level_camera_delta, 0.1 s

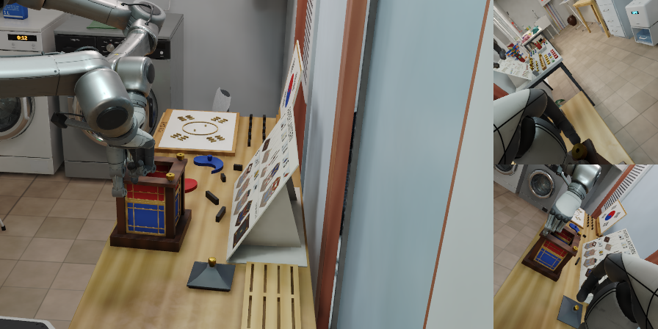R -195 541 1066, 0 100 0, 26 0 97, 26, tips 15 21 122, 17 80 123, 7 47 80, -11 43 71. L -268 646 1370, 0 100 -1, 8 1 100, 11, tips 16 -33 134, 17 -72 135, 7 -48 69, -12 -46 62. Base. Camera 842, 2 41 91, 100 -4 0

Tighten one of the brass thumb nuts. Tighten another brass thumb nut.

R500500500500500500501t500500500i500500500m500500500r500500500 L500489500500500500505t500504500i500498500m500500507r501501506 B500500500
